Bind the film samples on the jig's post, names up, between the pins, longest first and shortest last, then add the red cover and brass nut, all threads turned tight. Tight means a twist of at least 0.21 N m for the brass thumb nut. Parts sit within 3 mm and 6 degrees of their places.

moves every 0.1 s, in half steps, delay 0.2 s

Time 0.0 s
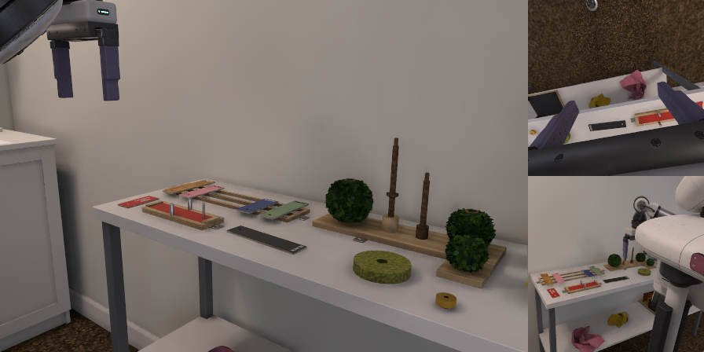C513 R436513414501600501421500561110e449489332

hold
B504498500
B515492500
B529484500
B541478500
B548474500
B549473500
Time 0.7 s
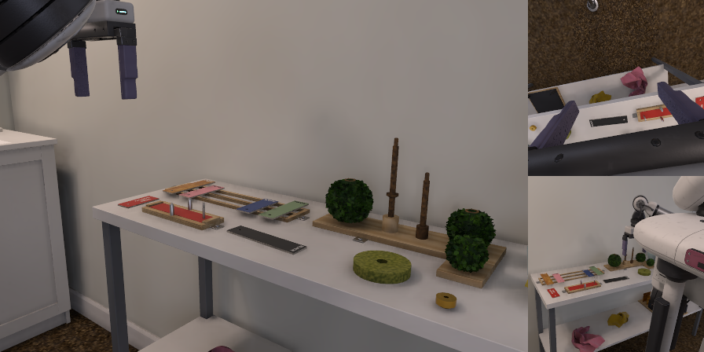C513 R447513418501600501421500561110e460489337

B545475500
B536481500
B523488501
hold
hold
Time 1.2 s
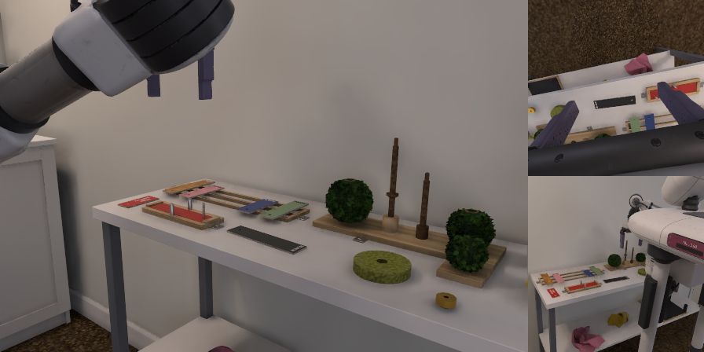C513 R470513429500600500421500561110e482489347

R498498499500502500460 B500500500
R507504508500512500460
R517516520500528500460
R524540537500552500500
R533566550500576500460e496476521
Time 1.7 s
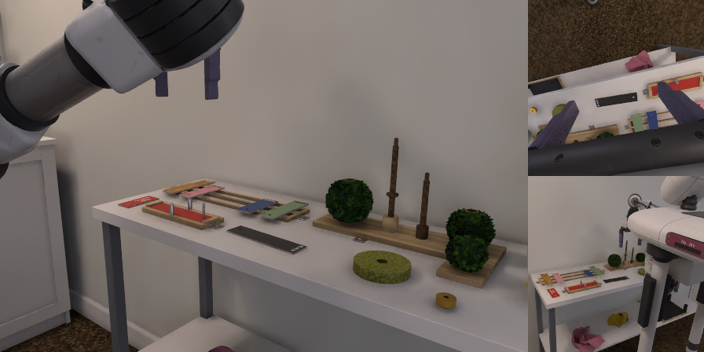C513 R471514430500600500427500568108e482488348

R545600561500594500463e512500533
R551624568498602499500e528526546
R550636570500604500500e543558557
R549636572501604498500e540558563
R545628567501600498500e530546560
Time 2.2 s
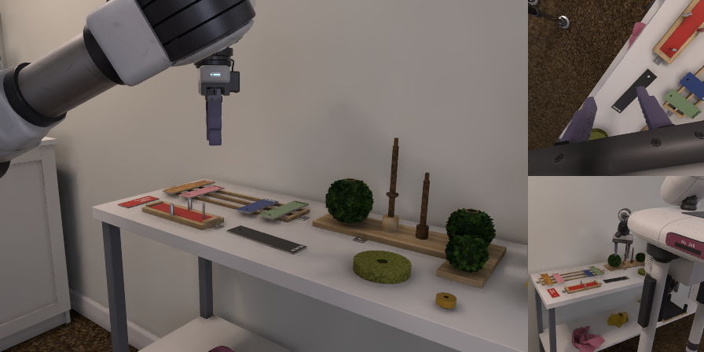C513 R483541446500600499501501600056e487492358

R540616558501590498500
R530586542501566498500
R520554528501540498500
R508524515501520498500
hold
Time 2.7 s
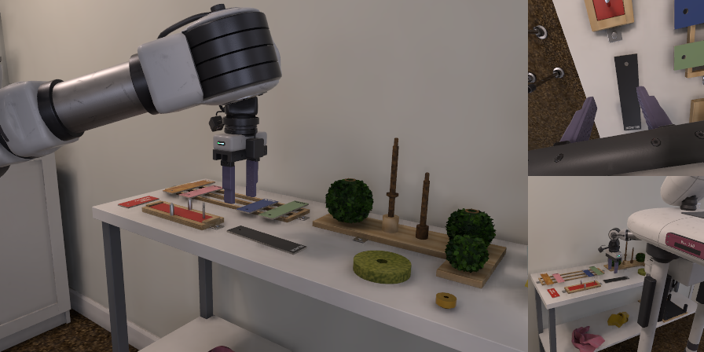C513 R493566459500600499565501576056e493500371

hold
hold
R504500500500500500497
R508502502
R512506504
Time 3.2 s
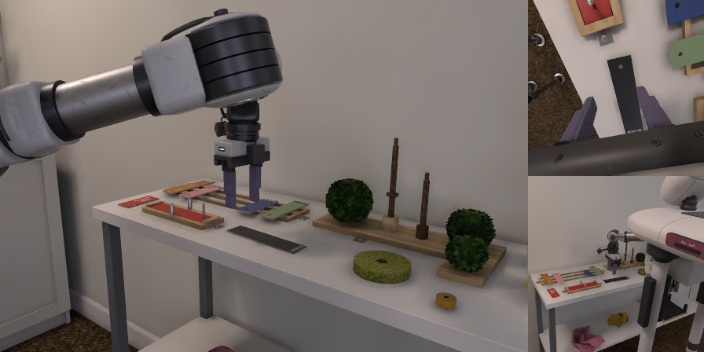C513 R493567460500600500567500574056e493501372

R515514505
R513528505
R510542503
R504552502
R500556500
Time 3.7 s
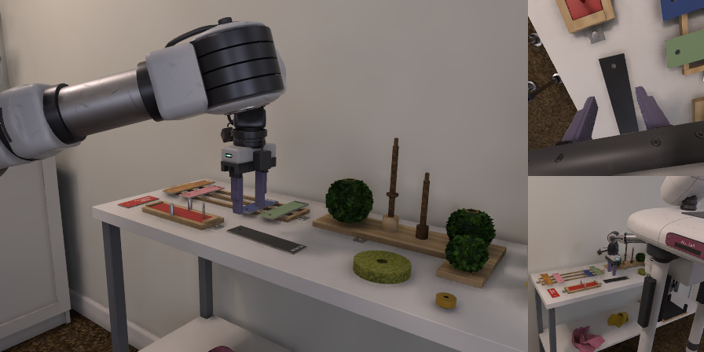C513 R496573461500600499567500574053e494504373

R500546500
R500532500
R500518500
R500508500502500501460
R500504500502500501460
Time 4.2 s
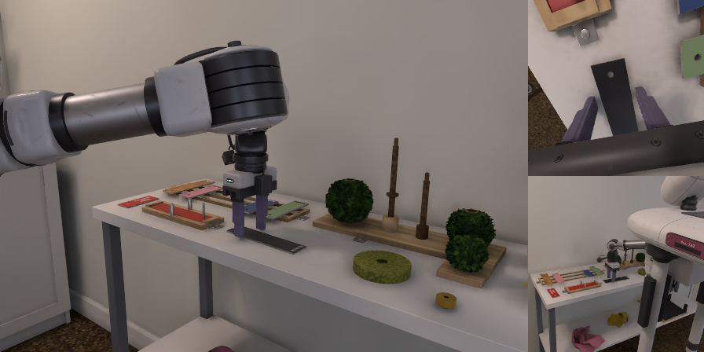C513 R497583461500600499567500574053e495509374

R500502500500500500460
hold
R500502500500500500460
R500502500500500500490
R500502500500500500490
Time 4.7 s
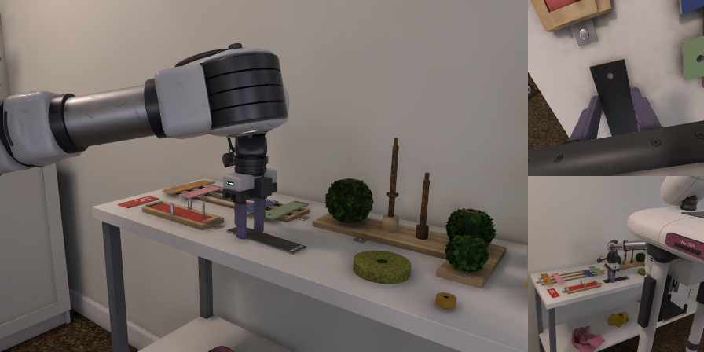C513 R497584461500600500567500574041e495509373

R500502500500500500490
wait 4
R500484500
R500464500500502500500
R496436503500512500500
R489424508498528499500
R478440516498552499500
R470466523500574500500
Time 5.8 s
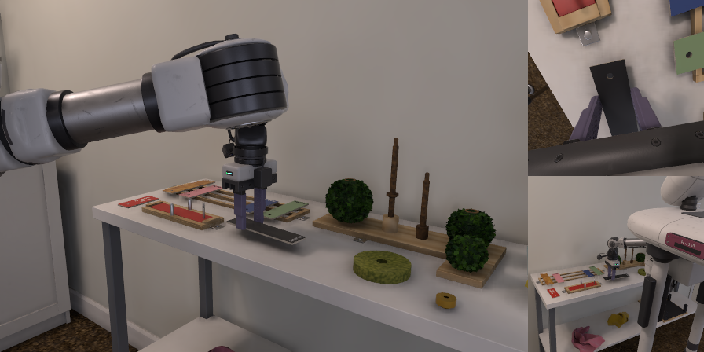C513 R496574461500600500572500570041e494503373

R464488527500588500500
R461496529498596499500
R458500530498600499500e500496536
R457500532500602500500e501504534
R458502530500602500500e498500535
